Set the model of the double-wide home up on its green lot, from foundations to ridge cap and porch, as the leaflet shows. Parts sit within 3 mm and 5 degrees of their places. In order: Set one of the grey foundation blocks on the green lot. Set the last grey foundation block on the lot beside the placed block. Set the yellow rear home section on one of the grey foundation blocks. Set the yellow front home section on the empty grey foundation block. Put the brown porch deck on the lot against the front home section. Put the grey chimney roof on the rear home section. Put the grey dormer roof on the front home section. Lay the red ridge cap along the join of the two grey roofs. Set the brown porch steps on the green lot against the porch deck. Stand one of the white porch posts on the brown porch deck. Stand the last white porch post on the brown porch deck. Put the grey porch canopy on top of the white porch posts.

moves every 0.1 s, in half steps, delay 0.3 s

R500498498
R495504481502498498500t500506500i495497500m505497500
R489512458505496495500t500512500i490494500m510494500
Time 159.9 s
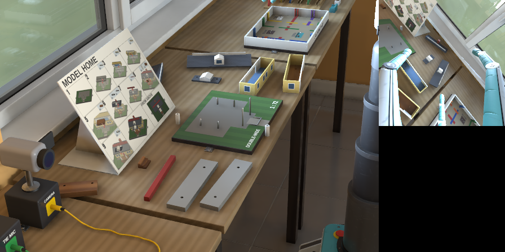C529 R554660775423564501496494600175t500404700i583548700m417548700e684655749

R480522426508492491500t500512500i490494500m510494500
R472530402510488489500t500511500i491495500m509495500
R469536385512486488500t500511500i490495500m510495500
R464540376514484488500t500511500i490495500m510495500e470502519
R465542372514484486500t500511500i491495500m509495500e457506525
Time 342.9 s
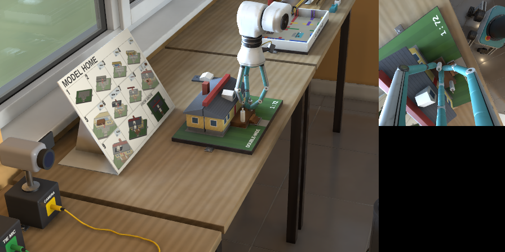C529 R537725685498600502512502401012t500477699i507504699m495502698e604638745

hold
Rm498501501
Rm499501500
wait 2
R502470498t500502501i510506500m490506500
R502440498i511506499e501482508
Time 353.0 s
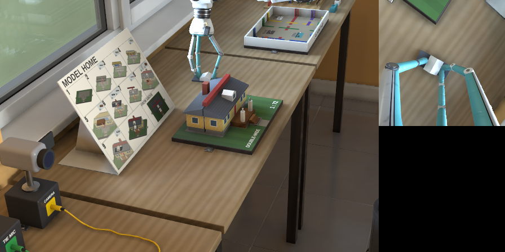C529 R500733764493597478405500532025t500452699i504501700m496501699e585645735

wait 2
R505470497t500512499
R505442497
R503406496
R505386495500502500500
R509374483500508498500
R515372468500516498500
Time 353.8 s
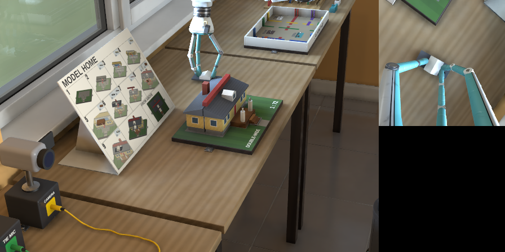C529 R500729764492597478405500532024t500453699i504501700m496501699e588644737

R526384442503530496500t500513499i479490490m519491491
R538400417505544495500t500515499i477488489m521489490e557526499
R548430396505558493500t500517498i475487487m524488488e571530498
R556456384505566493500t500518497i474486486m525487487e579522501
R560478374503572494500e580522497
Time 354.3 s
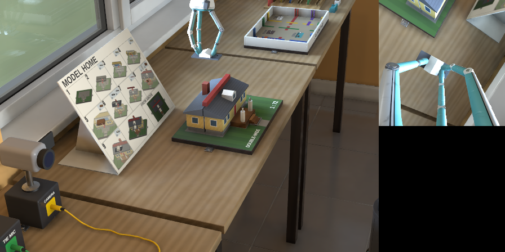C529 R502705759491598480409500542024t500453699i504501700m496501699e596644739

R558488370503574496500t500518498e576518496
R559494368502574498500e568518491
R558496370502576500500t500515498i476488488m522489489e560510494
R558498370502576500500t500513499i479489490m520490491e552510493
R558500370502576502500t500511499i481490491m518491492e540524480
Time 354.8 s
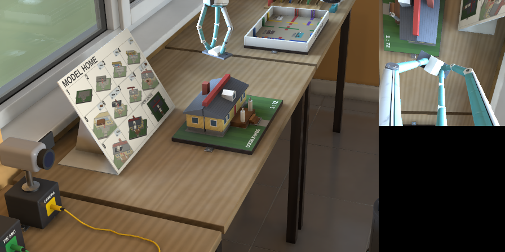C529 R512698736487599490438500579023t500453699i504501700m496501699e613649739

R559498368499574504500t500512499i480490490m519491491e530522481
R559500368499574506500t500515499i477488489m521489490e521522481
R558502370499574508500t500512499i481490491m518491492e514528476
R556510373499574508500t500514499i479489490m520490491e510564441
R549522387498568510500t500516498i476488488m523489489e516612379
